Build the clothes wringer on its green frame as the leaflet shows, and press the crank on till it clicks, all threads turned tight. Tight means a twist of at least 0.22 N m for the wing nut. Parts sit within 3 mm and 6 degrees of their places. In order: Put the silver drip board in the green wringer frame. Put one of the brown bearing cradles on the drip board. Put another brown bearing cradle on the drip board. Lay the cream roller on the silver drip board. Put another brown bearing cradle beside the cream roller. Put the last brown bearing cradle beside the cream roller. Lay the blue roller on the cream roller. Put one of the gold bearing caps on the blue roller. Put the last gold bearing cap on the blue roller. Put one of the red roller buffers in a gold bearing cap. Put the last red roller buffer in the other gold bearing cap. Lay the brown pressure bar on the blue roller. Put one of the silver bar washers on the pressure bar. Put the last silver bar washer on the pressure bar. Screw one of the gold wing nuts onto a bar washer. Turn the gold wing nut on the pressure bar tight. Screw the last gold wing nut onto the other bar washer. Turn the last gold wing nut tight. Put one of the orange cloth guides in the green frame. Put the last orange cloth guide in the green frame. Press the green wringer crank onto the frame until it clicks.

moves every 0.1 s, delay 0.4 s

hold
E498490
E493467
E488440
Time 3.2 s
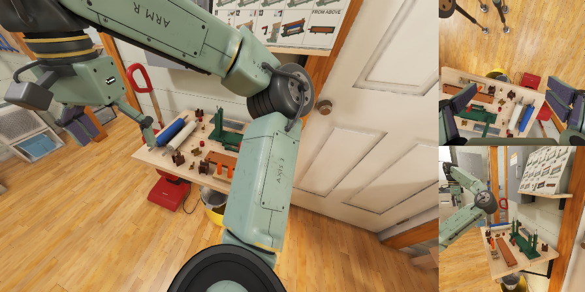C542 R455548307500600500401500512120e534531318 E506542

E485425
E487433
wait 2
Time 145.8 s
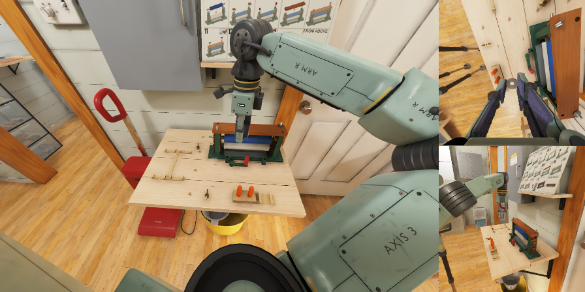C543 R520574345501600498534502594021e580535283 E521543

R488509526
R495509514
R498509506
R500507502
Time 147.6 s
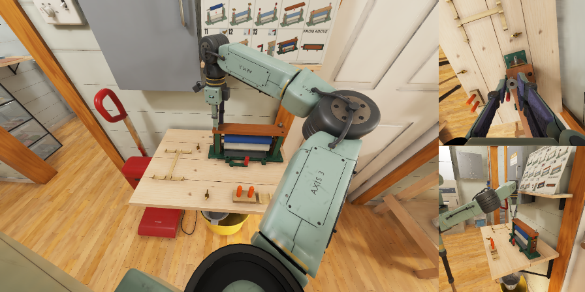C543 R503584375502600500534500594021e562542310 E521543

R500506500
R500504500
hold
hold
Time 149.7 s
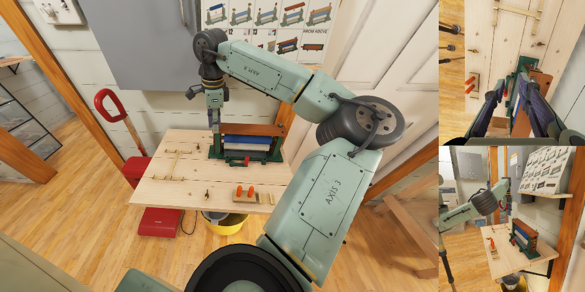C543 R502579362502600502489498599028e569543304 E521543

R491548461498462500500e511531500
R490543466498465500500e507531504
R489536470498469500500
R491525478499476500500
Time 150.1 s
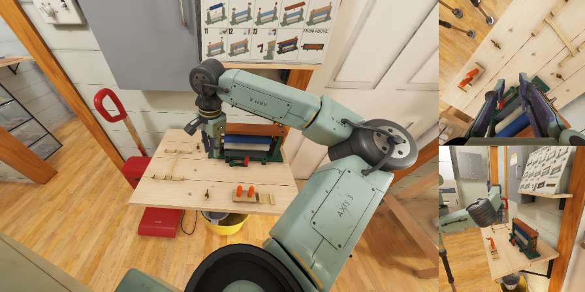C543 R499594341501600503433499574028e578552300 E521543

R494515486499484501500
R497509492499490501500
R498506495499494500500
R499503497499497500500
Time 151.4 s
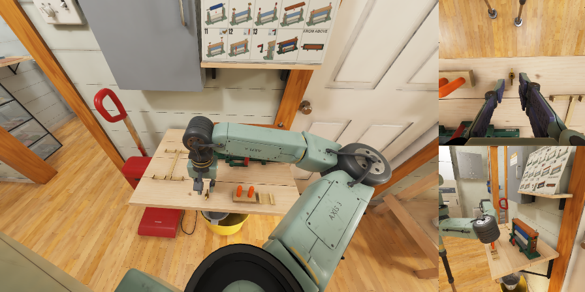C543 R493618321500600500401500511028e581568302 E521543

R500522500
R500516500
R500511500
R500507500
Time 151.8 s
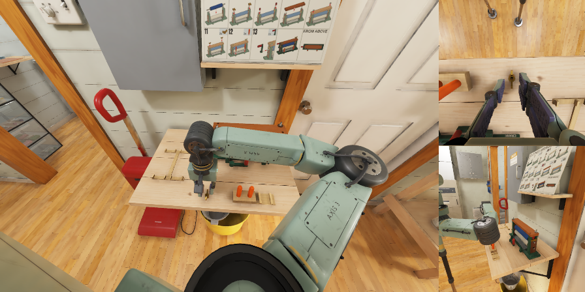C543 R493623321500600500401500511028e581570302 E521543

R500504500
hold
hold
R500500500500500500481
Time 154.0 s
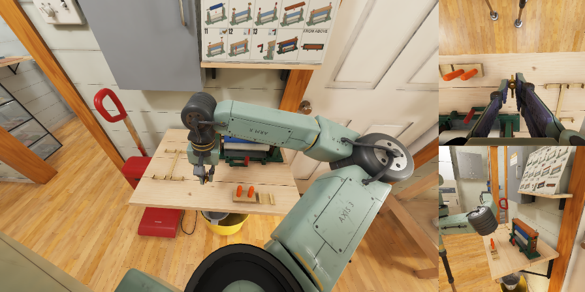C543 R495604323500600500401500511014e580556298 E521543

R509485564502526499500
R508486560504521499500
R507488552505514500500
R505492539504507500500
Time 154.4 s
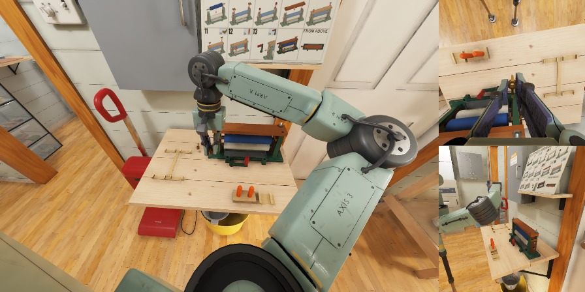C543 R499587343500600495404502528014e575548302 E521543

R503496528
R502502514
R501506506
R500507501
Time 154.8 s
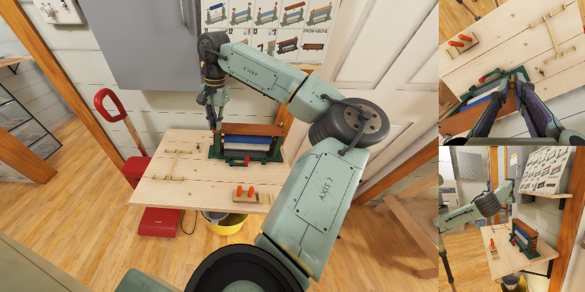C543 R502581365500600497416502554014e566544309 E521543

R500505500
hold
hold
hold
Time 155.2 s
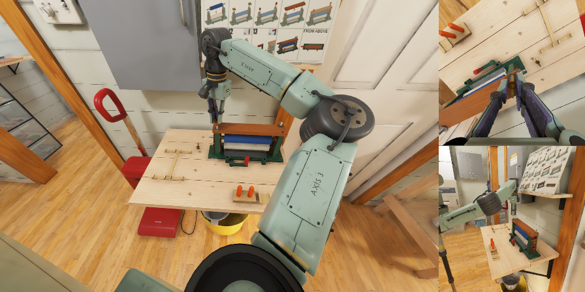C543 R504580375500600499418500557014e563545311 E521543

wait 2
R500501500
R501503500
R501505500
R501505500
R500506500
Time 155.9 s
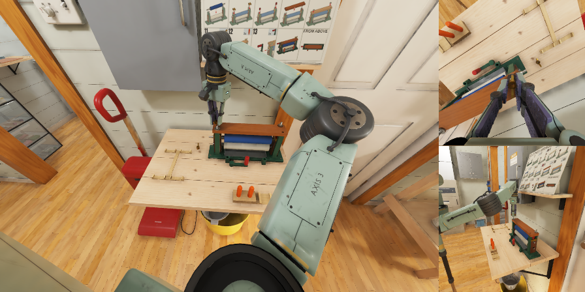C543 R504582375500600500418500557014e563545311 E521543

R500506500
R500507500
R500506500
R500505500
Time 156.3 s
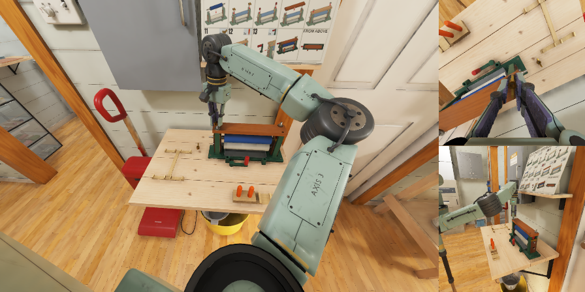C543 R504583375500600499418500557014e564546311 E521543

R500503500
hold
hold
R500501500500523500508
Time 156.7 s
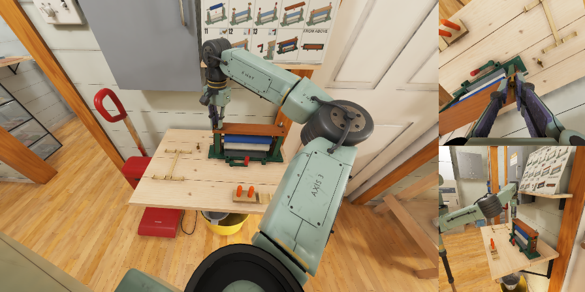C543 R504586375500600500418500557014e564547311 E521543

R500501500500546500500
R500501501500556500500
R500501501500557499500
R500501501500558499500e498492497
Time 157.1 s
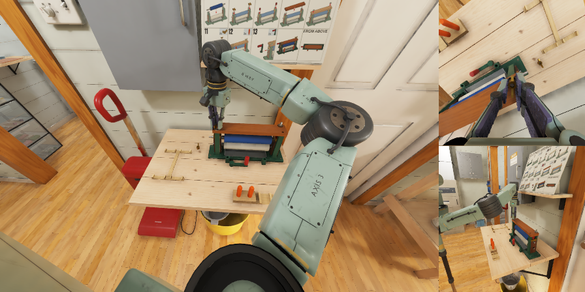C543 R504587375500600500418500557014e564548311 E521543

R500500501501557499500e499495498
R500500501501556500500e500500500
R500500501501556500500e500501501
R500500501500556500500e500499500
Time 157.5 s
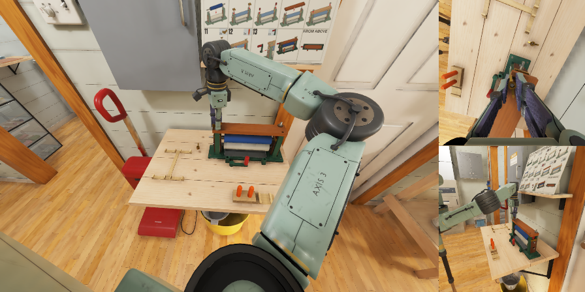C543 R504587375500600499488501599014e564542309 E521543

R500500501500557500500e500501501
R500500501500557500500
R501500501500556500500e500502501
R501500501501558500500e500500500
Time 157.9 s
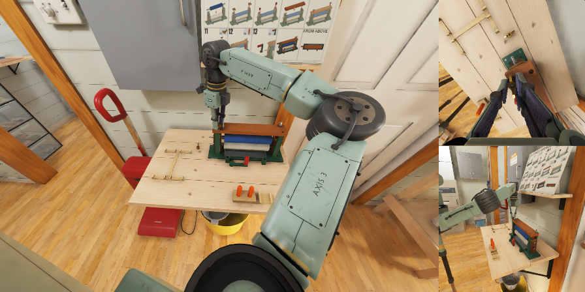C543 R504587375500600500564500577014e564542309 E521543

R501500501500558500500e501502500
R501500501500557499500e500500500
R501500501500557499500e499498500
R501500500500557499500e500501500
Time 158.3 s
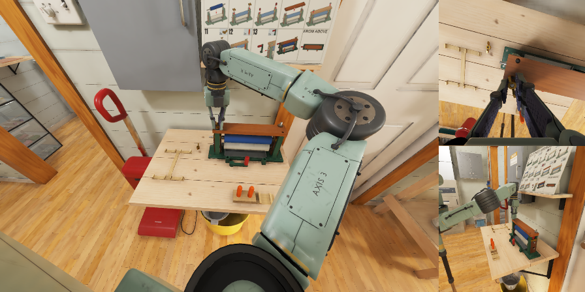C543 R504587375500600499599500515014e563542309 E521543

R501500500500557500500
R501500500500557500500e501501500
R501500500500556500500e500500501
R501500500500557500500
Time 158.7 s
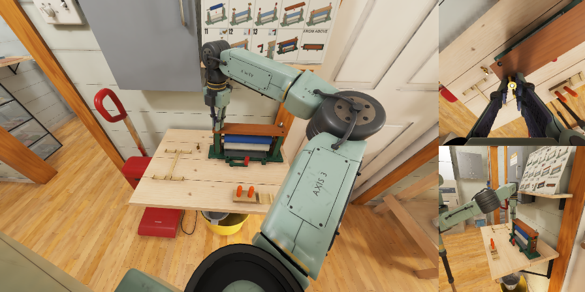C543 R504587375500600500571500429014e564542309 E521543

R501500500500554500500
R501499500499534500500
R500499500499512500500
hold
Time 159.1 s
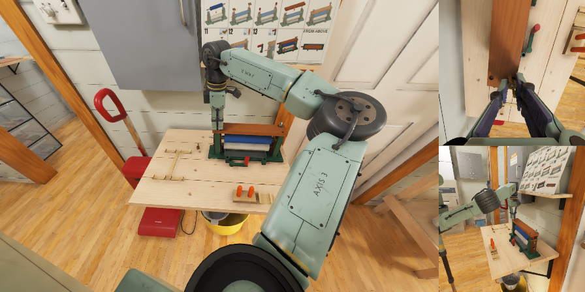C543 R504587375499600500497500400014e564542309 E521543

hold
R500499500500476499533
R500499500500452500500e504516507
R501500500500440500500
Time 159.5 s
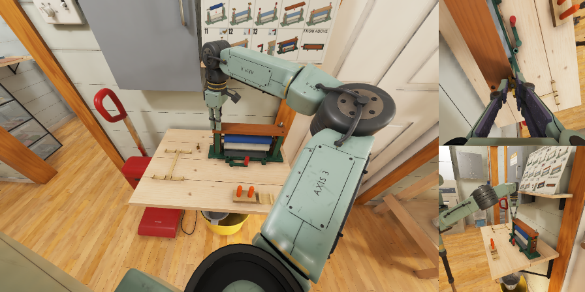C543 R504587375499600500457500410014e563537307 E521543

R501501500500440500500
R499500500500441500500
R499500500500441500500
R500500500500441500500
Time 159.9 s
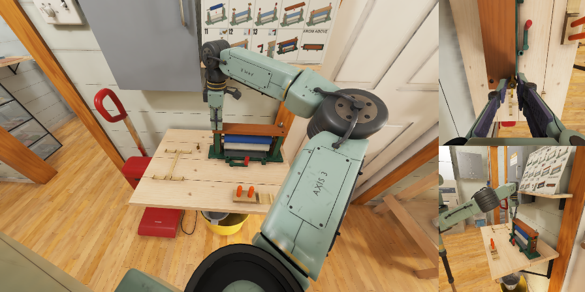C543 R504587375500600500500500400023e563540309 E521543

R500501500500440500500
R500500500500441500500
R500500500500441500500e500502501
R500500500500441500500
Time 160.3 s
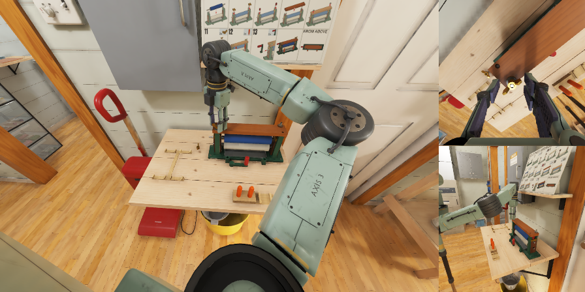C543 R504587375500600500576500435047e564547311 E521543

R500500499500442500500e500498499
R500500500500441500500e500497498
R500500500501440500500
R500500500500440500500e500500500
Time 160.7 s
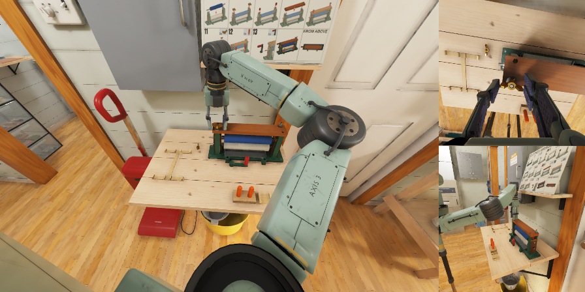C543 R504587375500600500599500517047e564551313 E521543

R500500500500440500500e500498499
R500499500500441500500
R500500500500442500500e500499500
R500501500500440500500
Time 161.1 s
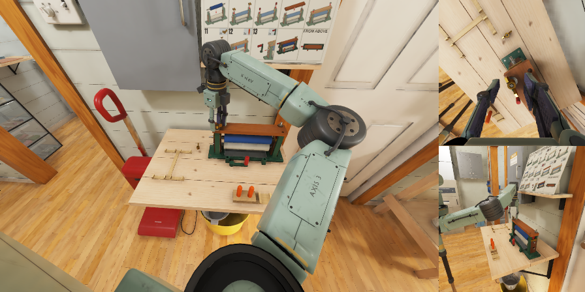C543 R504587375500600500561500579047e564551313 E521543

R500500500500441500500e500503501
R500500500500440500500e500498499
R500500500500441500500e500497499
R500500500500440500500
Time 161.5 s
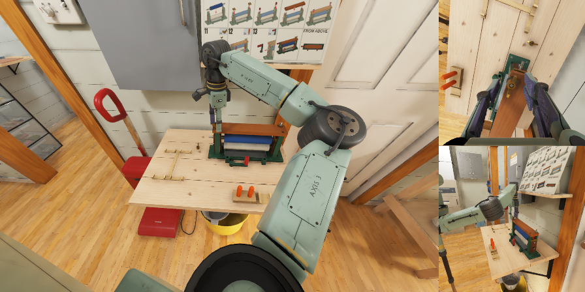C543 R504587375500600500478500598047e564551313 E521543

R500500500500440500500e500498499
R500500501500441500500
R500499500500445500500
R500500500500464500500
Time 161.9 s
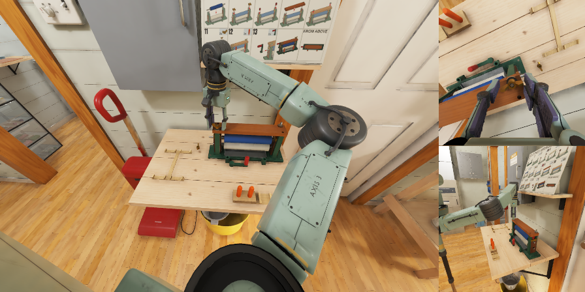C543 R504587375500600500407500536047e565551313 E521543

hold
R500500499500498500500
hold
hold
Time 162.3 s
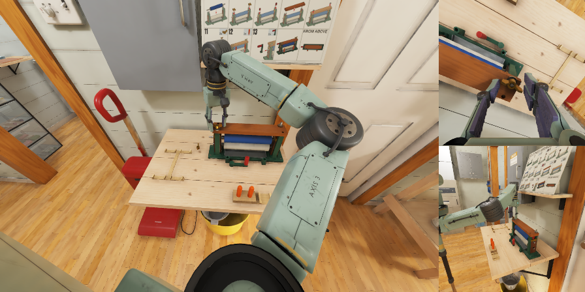C543 R504587375500600500409500458047e564552313 E521543

R500500500500500500465
hold
hold
hold
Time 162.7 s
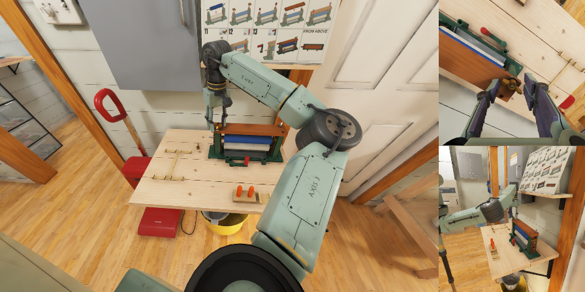C543 R504587375500600500412500453047e565553314 E521543

hold
hold
hold
hold
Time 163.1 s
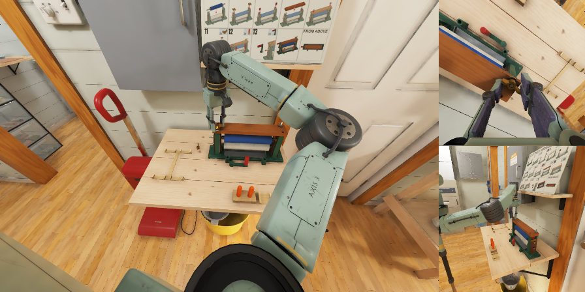C543 R503587375500600500412500453031e565553314 E521543

R500499500500504500500
R500499500500524500500
R500499500500546500500
R500499500500557500500
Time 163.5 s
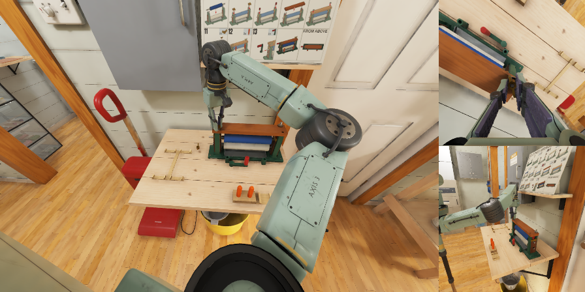C543 R504587375500600500412500453014e565553314 E521543

R500499500500559500500e499483493
R500499500500560500500
R500499500500560500500
R500499500500558500500
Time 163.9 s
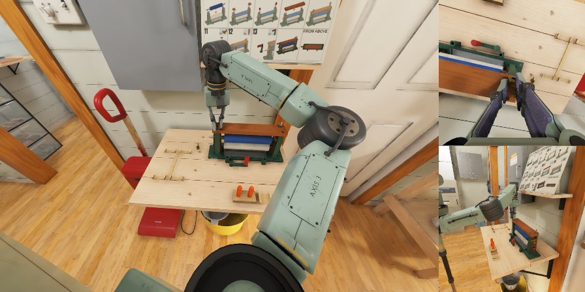C543 R504587375500600500401500485014e565551313 E521543

R500499501500559500500
R500499501500559500500e499496499
R500499501501559500500
R500499501501559500500e500502501
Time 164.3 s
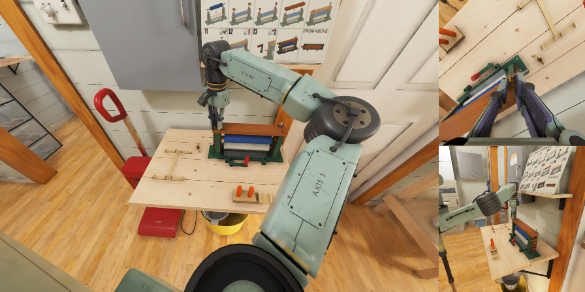C543 R504587375500600500425500566014e564544310 E521543

R500499501500560500500
R500499501500560500500e500502501
R500499501501560499500e500500500
R500499501501559500500e501504502
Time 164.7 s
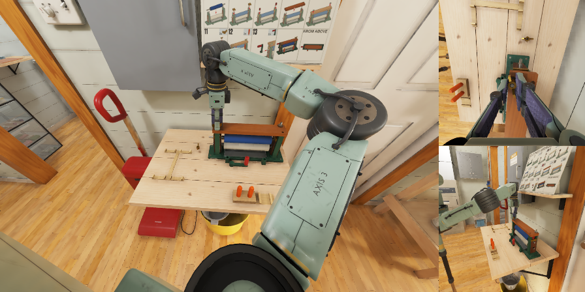C543 R504587375500600500511500599014e563541309 E521543

R500499501500559500500e500500500
R501499501500560500500e500499500
R501499501500559499500e500500500
R501499501500559500500e499497499
